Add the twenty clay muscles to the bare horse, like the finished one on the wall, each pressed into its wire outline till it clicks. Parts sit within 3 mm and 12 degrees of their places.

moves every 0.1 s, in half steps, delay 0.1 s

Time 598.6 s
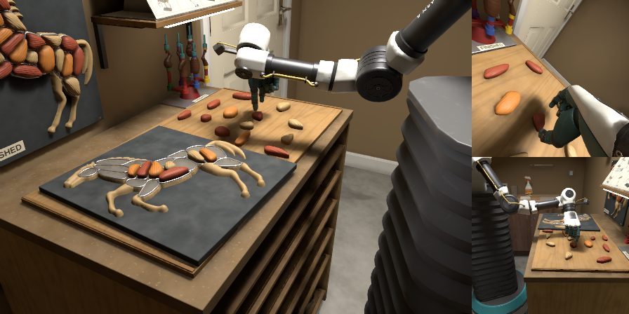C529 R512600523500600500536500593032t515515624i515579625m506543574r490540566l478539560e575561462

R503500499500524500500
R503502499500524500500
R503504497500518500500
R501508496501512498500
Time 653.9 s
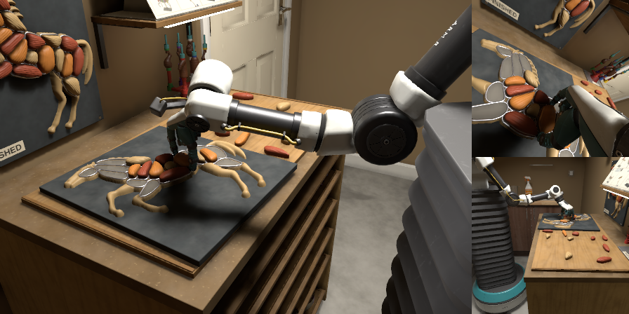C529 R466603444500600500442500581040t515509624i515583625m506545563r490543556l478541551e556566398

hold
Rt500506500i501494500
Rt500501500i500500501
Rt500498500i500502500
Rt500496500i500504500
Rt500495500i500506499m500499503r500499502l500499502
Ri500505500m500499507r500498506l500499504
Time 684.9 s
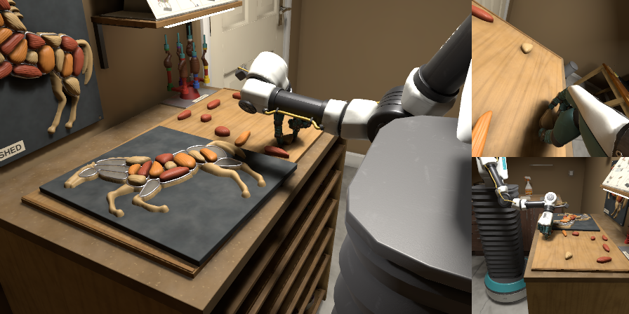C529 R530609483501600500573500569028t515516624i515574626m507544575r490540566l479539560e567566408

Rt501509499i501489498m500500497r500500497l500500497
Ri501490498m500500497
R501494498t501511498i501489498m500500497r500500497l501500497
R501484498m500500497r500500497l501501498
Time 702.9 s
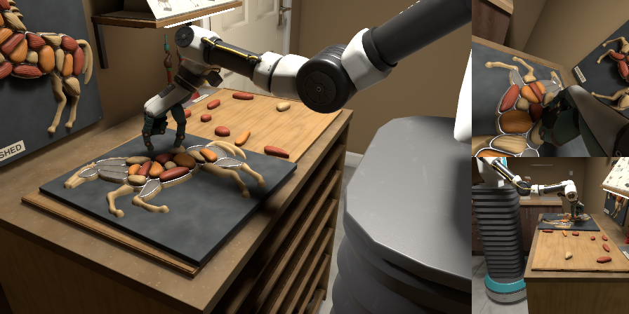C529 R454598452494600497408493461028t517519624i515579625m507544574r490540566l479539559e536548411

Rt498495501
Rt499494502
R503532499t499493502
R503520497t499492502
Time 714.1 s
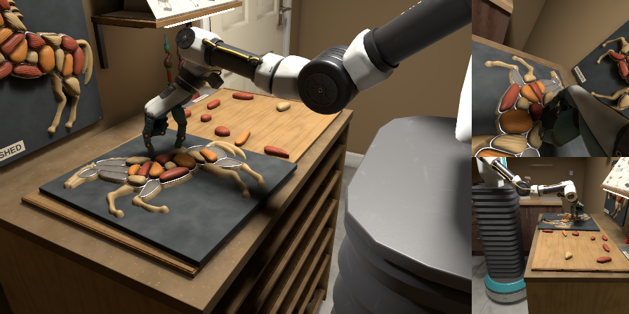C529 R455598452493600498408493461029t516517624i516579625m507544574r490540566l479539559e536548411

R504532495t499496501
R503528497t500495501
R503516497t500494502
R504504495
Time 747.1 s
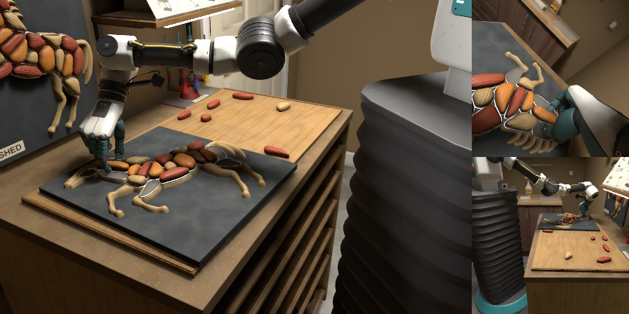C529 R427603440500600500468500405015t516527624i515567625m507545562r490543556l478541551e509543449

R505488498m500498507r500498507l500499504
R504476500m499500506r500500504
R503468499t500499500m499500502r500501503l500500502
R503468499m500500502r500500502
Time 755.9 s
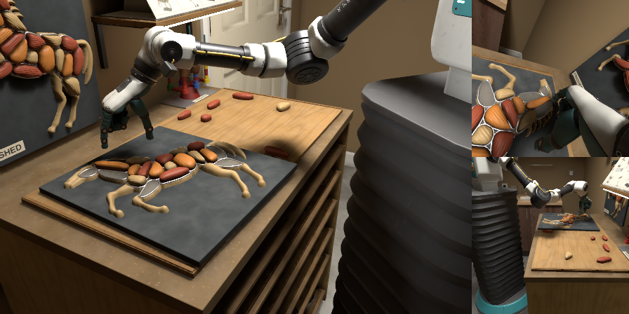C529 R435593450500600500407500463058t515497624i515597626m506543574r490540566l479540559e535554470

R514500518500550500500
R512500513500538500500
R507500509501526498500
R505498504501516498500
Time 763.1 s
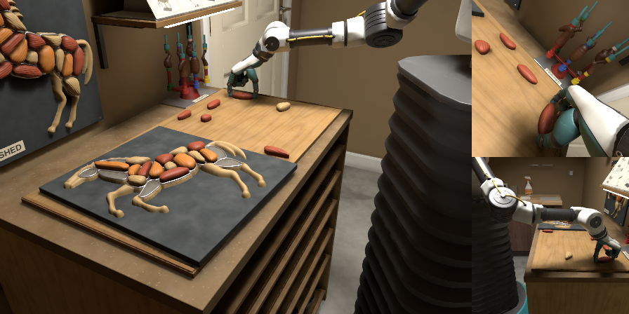C529 R502608567501600500405501530046t515505625i515589626m506544571r490540563l479540557e596546525

R501456496m500500497r500500497l500500498
R501462496m500500497r500500497l500500498
R501474498
R501486498m500500497r500501497l500501498
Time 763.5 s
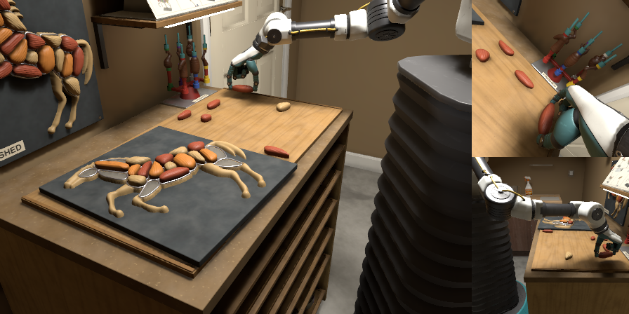C529 R502601567500600500404500530046t515505624i515589626m506544568r490540560l479540554e598542528

R501492498
Rm500500497l500501498
Rm500501498r499501499
hold
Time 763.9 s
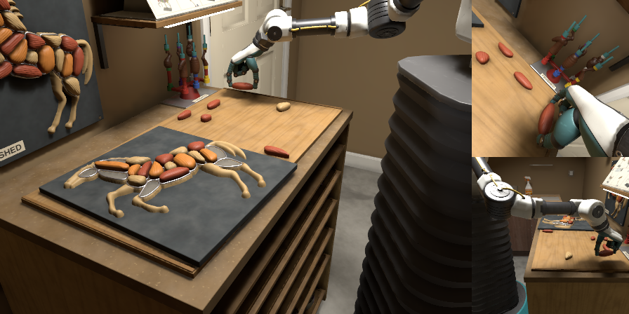C529 R502600567501600500405501530046t515505624i515589626m506544564r490541557l478541552e599541529

R499494491500494500500
R497490480500486500500r500502499
R492484460500472500500
R486482441502458501500
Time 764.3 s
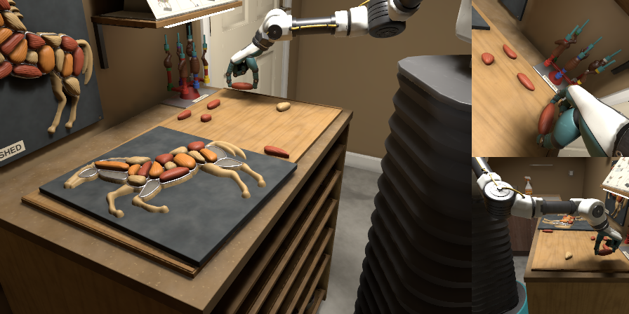C529 R501599565501600500403501524047t515505624i515589626m506545563r490542556l478542551e599541529

R480482424499446502500
R476482412500438500500
R474482406500432500500
R475482404500430500500
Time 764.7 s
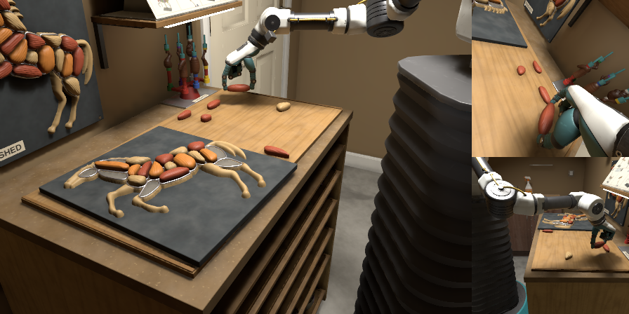C529 R498597551500600501401500489047t515505624i515589626m506545563r490543556l478542551e598541529

R475484404498430499500
R475486404498432499500
R475488404500432500500
R474488406500430500500
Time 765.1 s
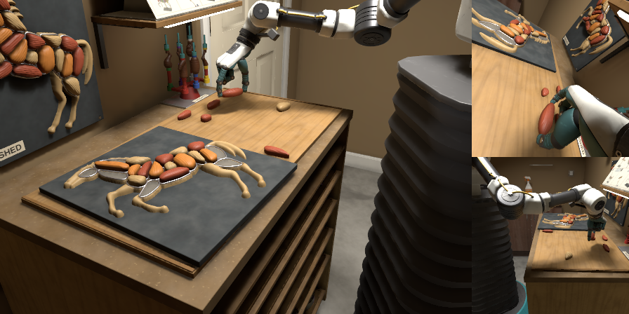C529 R493594533500600500416500446047t515505624i515589626m506545563r490543556l478542551e589545524

R476490407500430500500
R476492407500432500500
R479494410500434500500
R479496417500440500500
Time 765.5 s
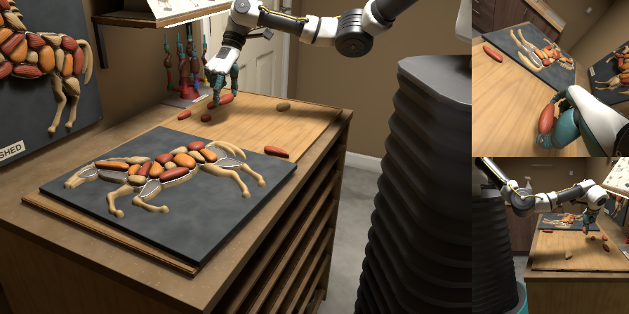C529 R488594515500600500448500415047t515505624i515589626m506545563r490543556l478542551e574549513

R482496429500448500500
R486498443500458500500
R491498458500468500500
R494498470500478500500
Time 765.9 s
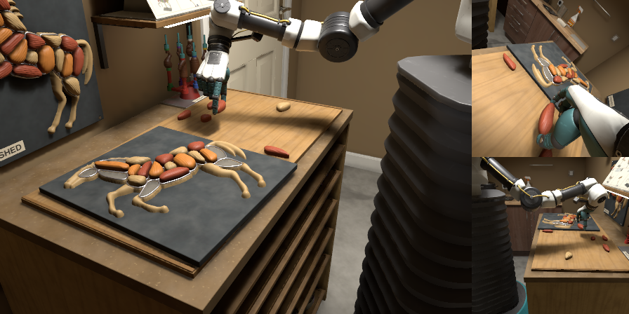C529 R484594503500600500478500402047t515505624i515589626m506545563r490543556l478542551e561549501

R498496482500488500500
R501496492
hold
hold
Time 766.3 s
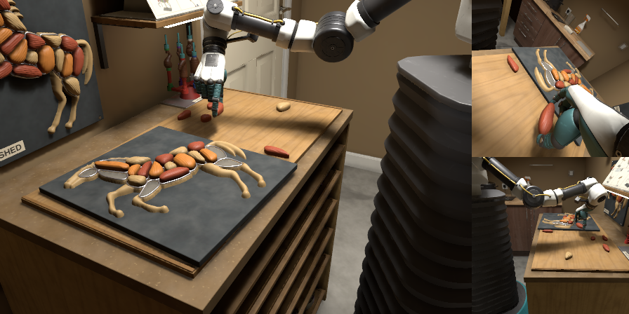C529 R483594500500600500486500401047t515505624i515589626m506545563r490543556l478542551e557548497

hold
B499499502
B496496510
B491491521
B486485533
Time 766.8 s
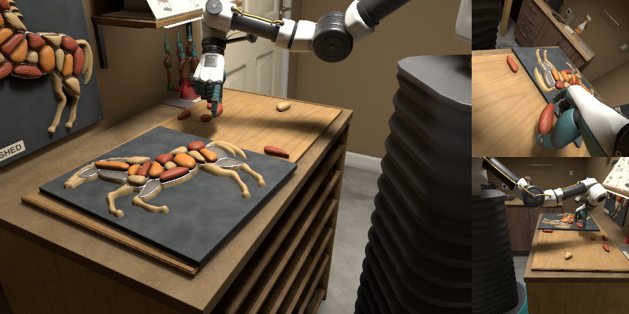C529 R483594498500600500488500401047t515505624i515589626m506545563r490543556l478542551e557548497

B481480542
B477475552
R504496500 B475472560
B472468567
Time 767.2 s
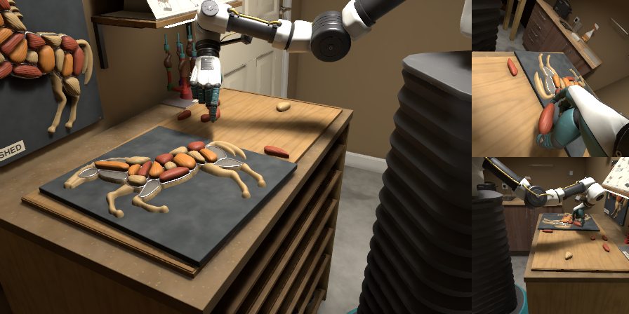C529 R481594491500600500500500400047t515505624i515589626m506545563r490543556l478542551e555548499

B470466572
B469465574
B470465575
B469464575
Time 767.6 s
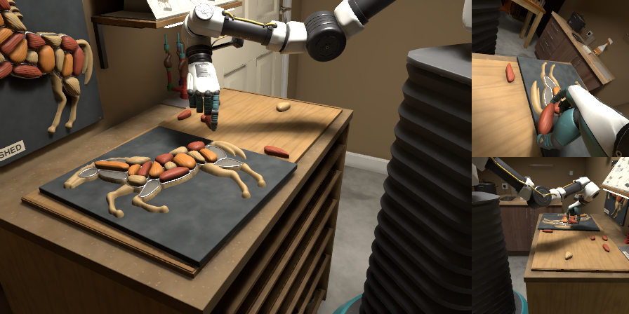C529 R480594476500600500521500402047t515505624i515589626m506545563r490543556l478542551e551548500

B470466572
B472468569
B474470563
B477474554
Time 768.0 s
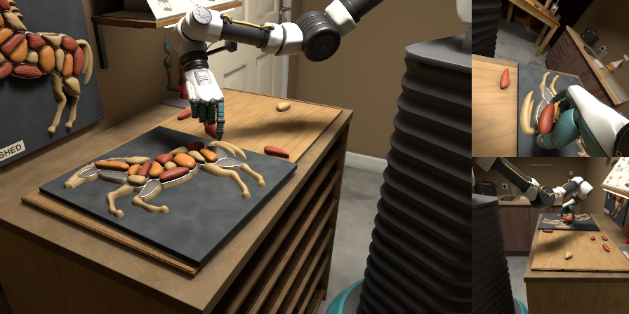C529 R482594463500600500540500408047t515505624i515589626m506545563r490543556l478542551e547548499

B480478546
B485484536
B489489526
B494494514
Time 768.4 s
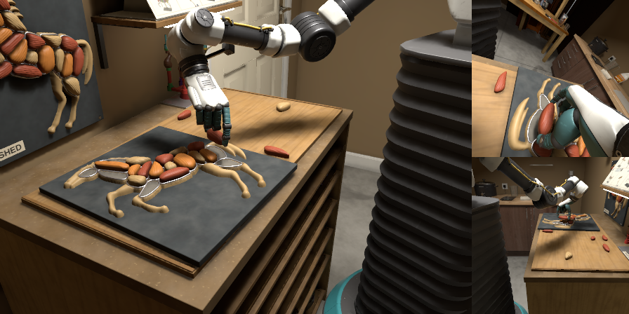C529 R484594455500600500551500414047t515505624i515589626m506545563r490543556l478542551e544548499

hold
hold
hold
hold
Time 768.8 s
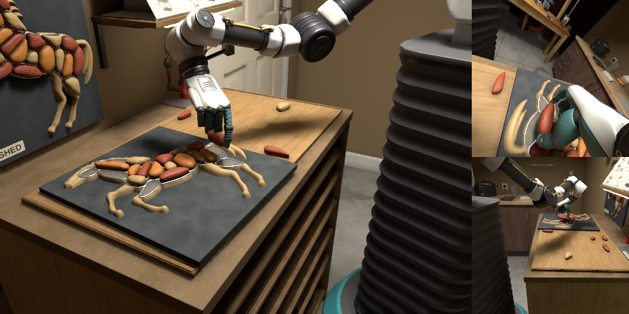C529 R485594454500600500552500415047t515505624i515589626m506545563r490543556l478542551e543548499

hold
hold
hold
hold
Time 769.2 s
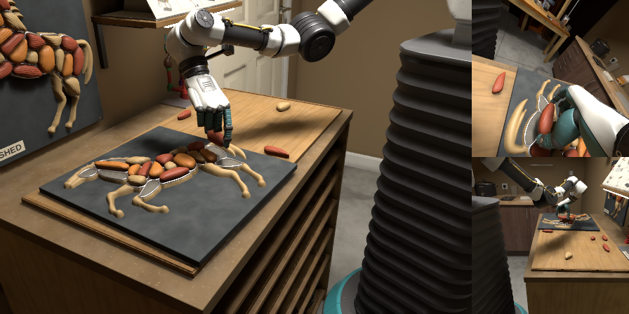C529 R485594454500600500552500415047t515505624i515589626m506545563r490543556l478542551e543548499

hold
R500500511
R497504520
R496506522500498500500
R497506514
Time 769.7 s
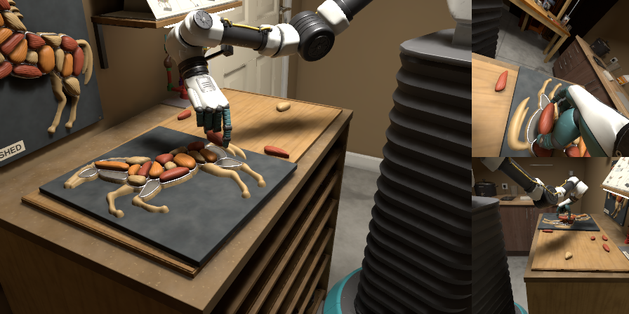C529 R484595456500600500552500415047t515505624i515589626m506545563r490543556l478542551e543548500

R500506506
hold
R504500500
hold
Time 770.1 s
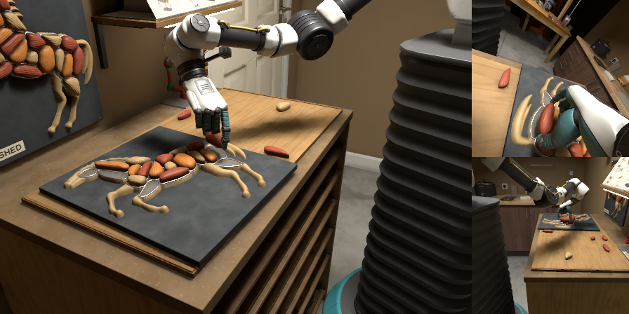C529 R483596457500600500553500415047t515505624i515589626m506545563r490543556l478542551e542547500

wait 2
R504506501502502501500
R506516502
R506524502
R504524500
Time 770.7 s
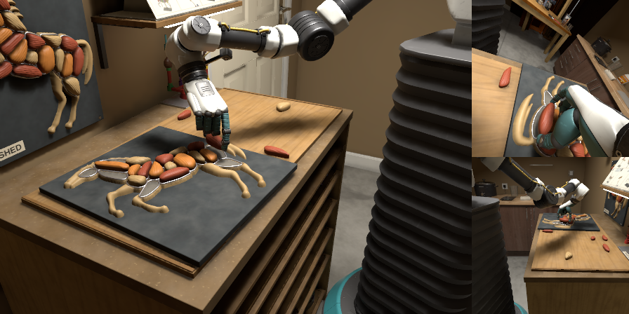C529 R484598458500600501552500415047t515505624i515589626m506545563r490543556l478542551e543548500

R503518499
R503512499
hold
hold
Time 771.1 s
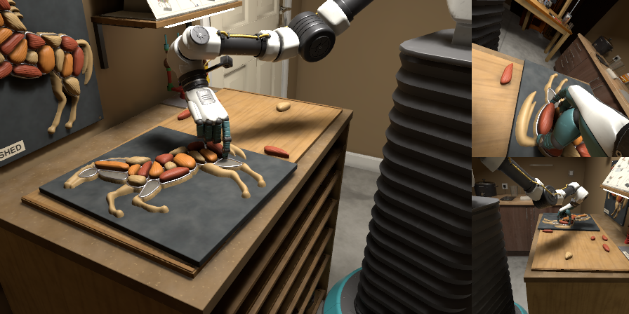C529 R483603458500600501552500415047t514505624i515589626m506545563r490543556l478542551e543548499

R504496500
hold
hold
Rt500504500i501496500
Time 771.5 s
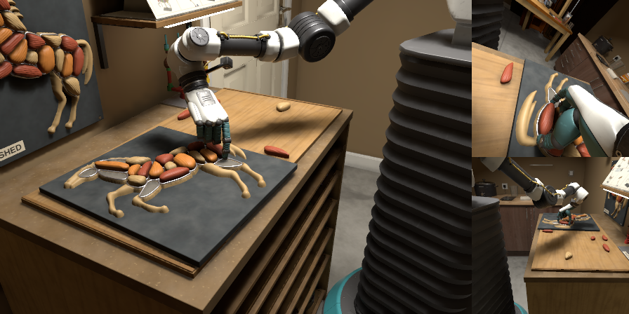C529 R484603458500600501552500415047t514505624i515589626m506545563r490543556l478542551e543548499

Rt501500500i501500500
Rt500498500i500502500
Rt500496500i499504500
hold
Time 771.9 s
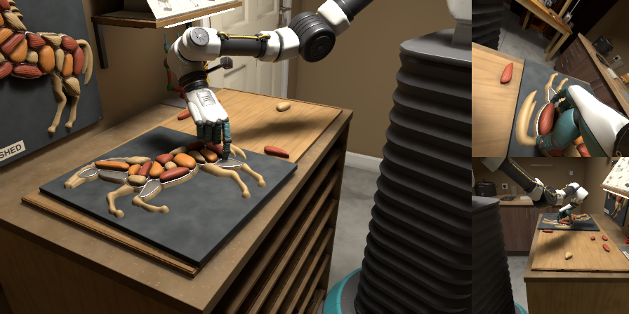C529 R484603458500600501552500415050t514503624i515591625m506545563r490543556l478542551e543548499

Ri500502500m500500502r500499501l500499501
Rm500499506r500499502l500499504
Rt501499500m500500506r500498506l500499503
R503488499m500500506r500499504l501499505
R503474499m500500505r500497504l501499504
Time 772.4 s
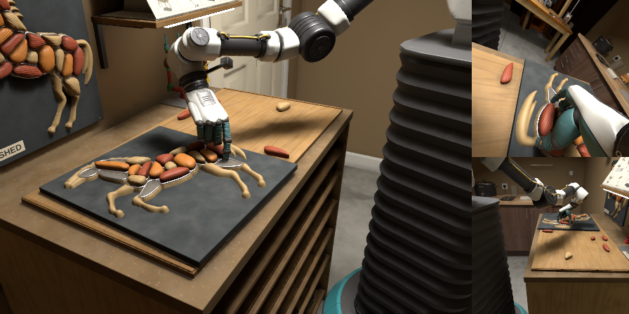C529 R484603458500600501552500415053t514500624i515593625m506544568r490542559l478540554e543548499

R504466501i500501500m500499504r500498503l501499504
R504468501r500499503
R504476501m500500502
Rm500500501r500501502l500500501
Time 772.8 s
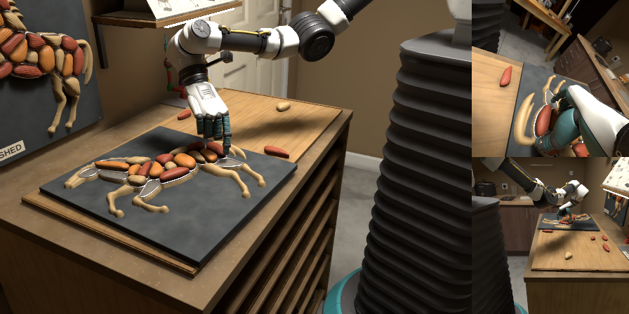C529 R484599458500600501552501415054t515500624i515594625m506543573r490539564l479539559e543548501

hold
hold
R511496487
R518496475r500500501
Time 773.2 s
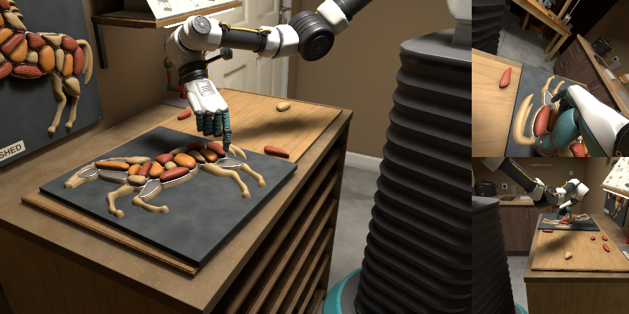C529 R484597458500600501552500415054t515500624i515594625m506543574r490540565l479539560e543548501

R524496466
R523498468
R517502479
R509508488
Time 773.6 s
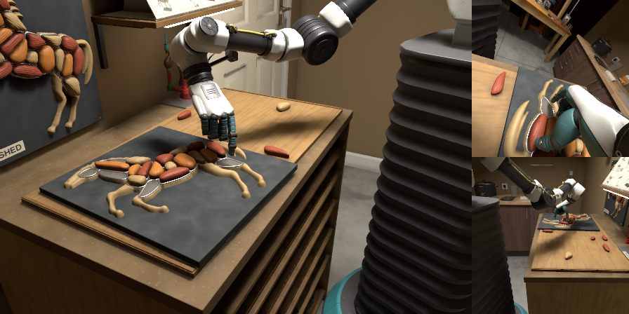C529 R487597452500600501552500415054t515500624i515594625m506543574r490540566l479539560e545550499

R503520497
R503526499
R508504495
R517484485498500499500
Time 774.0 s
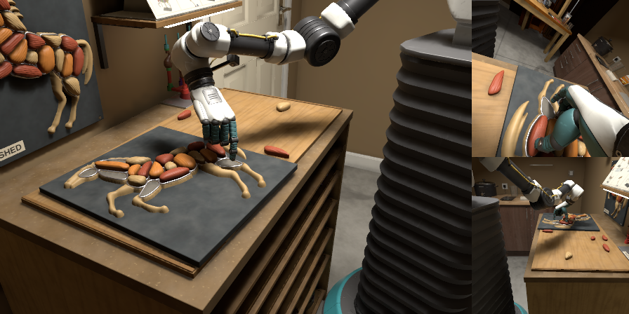C529 R487600451499600501552501415056t515497624i515594625m506543574r490540566l479539560e546551497

R525482469t500503501
R529494458
R526516467t500501500
R514526486
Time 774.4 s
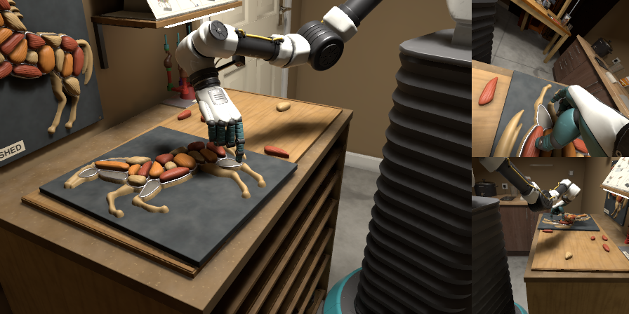C529 R491599445500600500552500415055t515499625i515594625m506543574r490540566l479539560e548553496

R503506503
R495486518t500506501
R490484520t501507501
R488492519t501503501
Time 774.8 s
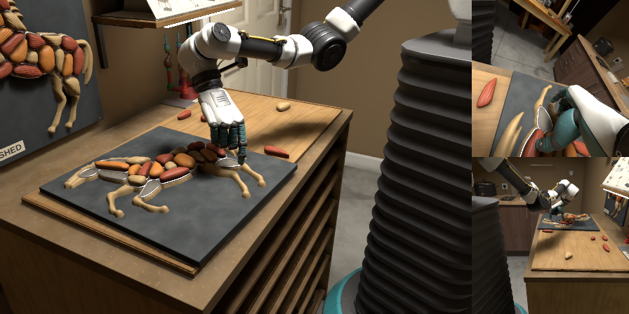C529 R491598446499600501552501415055t515499624i515594625m506543574r490540566l479539560e549553495

R496516511t501500500
R500530504t500499500
R504530501
hold
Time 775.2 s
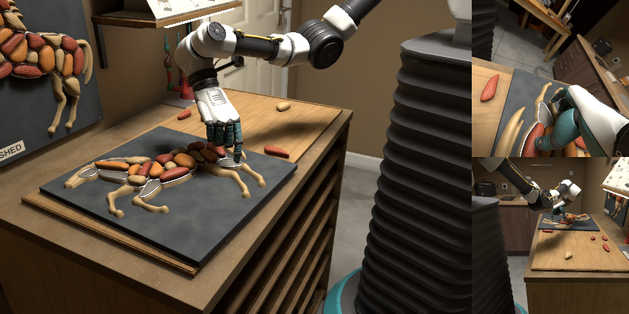C529 R490599447498600500552501415055t516499624i515594625m506543574r490540566l479539560e547552496

hold
hold
R502512505
R502500505t498501500
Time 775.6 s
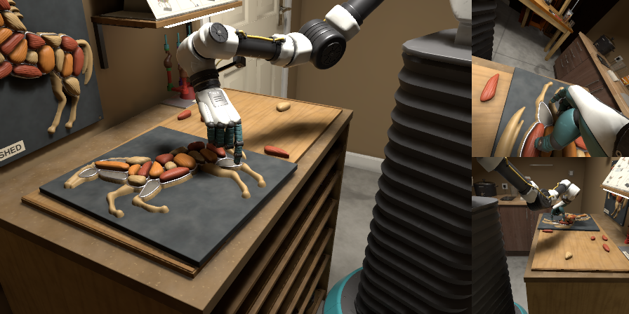C529 R490599447497600502552503415055t516499624i515594625m506543574r490540566l479539560e548552495

R502488505
R500482504t499500500
R498480512
R492486521t500499500
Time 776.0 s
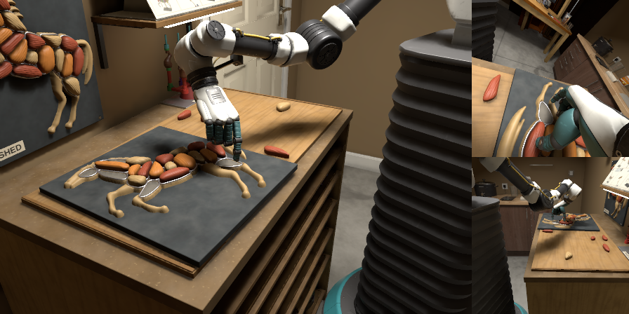C529 R489598448500600501552501415054t514500624i515594625m506543574r490540566l479539560e547552497

R483492532t501499500
R479496537498498499500
R479500537500498500500
R484506530
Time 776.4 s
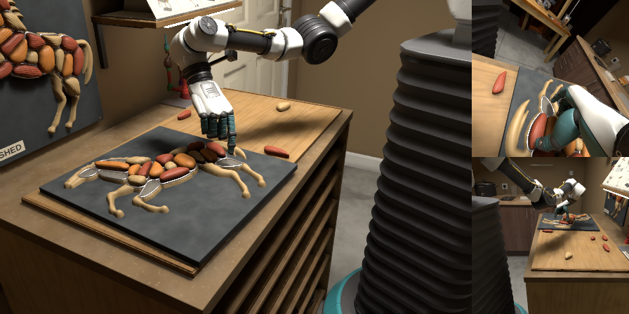C529 R486597454500600500553500415054t515499624i515594625m506543574r490540566l479539560e545550499

R491514518
R497520507
R502522501
R504516500
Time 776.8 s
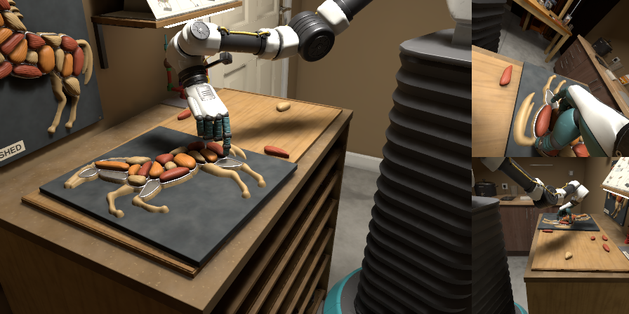C529 R484601457500600500553500415054t515499624i515594625m506543574r490540566l479539560e543548500

R504508500
hold
hold
hold
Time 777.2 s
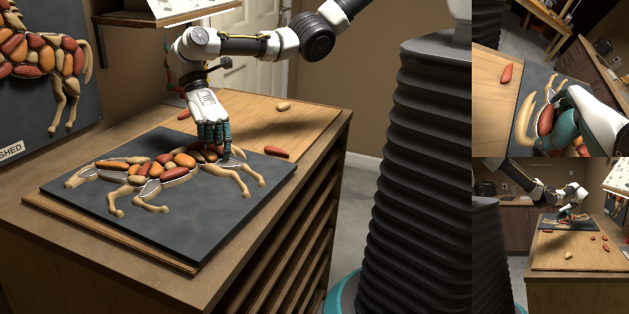C529 R484603457500600500553500415054t515499624i515594625m506543574r490540566l479539560e543548499

Rt500505500i500495500
hold
Rt500505500i500496500
Rt500499500i500496500
Rt500505500m500500499r500500499l500500499
Rt500510500i500492500m500500497r500500497l500500497
Rl501500497
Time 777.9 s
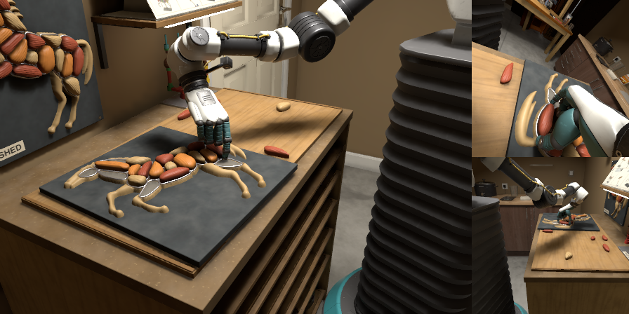C529 R484603457500600500553500415048t515503624i515588625m506544574r490540566l478539559e543548499

R502492501t500511500i501491500m500500497r500500497
R503488499m500500497r500500497l501501497
R503482499m500500497r500500497
R504476500m500500497r500500497
